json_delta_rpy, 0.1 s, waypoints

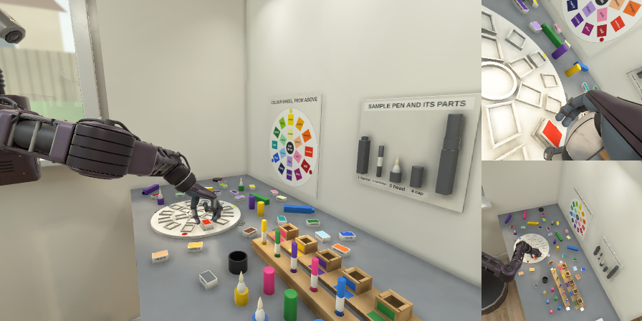R 497 -289 39, -4 -18 -98, 98 -21 0, 37, tips 12 15 104, 20 64 105, 5 64 105, -8 34 54, -18 33 47. Base. Camera 168 -892 349, 60 78 -19, 79 -61 -1

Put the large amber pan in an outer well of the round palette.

{"arm": {"position": {"x": -56.7, "y": -57.3, "z": 20.0}, "rotation": {"roll": 13.5, "pitch": -2.8, "yaw": -12.5}, "grip": 0.59, "thumb": {"thumb_x": 0.0, "thumb_y": -5.7, "thumb_z": 0.0}, "index": {"index_x": 0.0, "index_y": 5.8, "index_z": 0.0}, "middle": {"middle_x": 0.0, "middle_y": 5.8, "middle_z": 0.0}, "ring": {"ring_x": 0.0, "ring_y": -0.1, "ring_z": 2.1}, "little": {"little_x": 0.3, "little_y": -0.3, "little_z": 2.5}}}
